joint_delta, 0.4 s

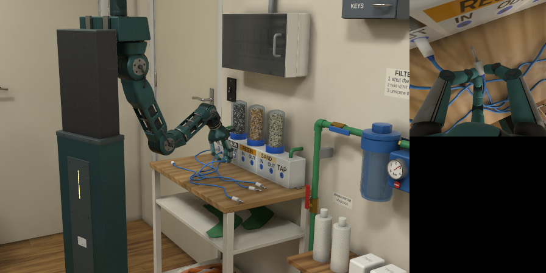R joints 8 19 100 5 -79 147, 543 -93 50, 5 -28 -96, -94 -33 5, 6, tips 0 -8 149, 18 10 151, -5 3 148. Torso joints 636. Base. Camera -1212 -1376 662, 76 61 -23, 62 -78 0

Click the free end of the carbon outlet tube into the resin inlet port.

R506522455498550494515t500521486i465480474m525485478 B500500500
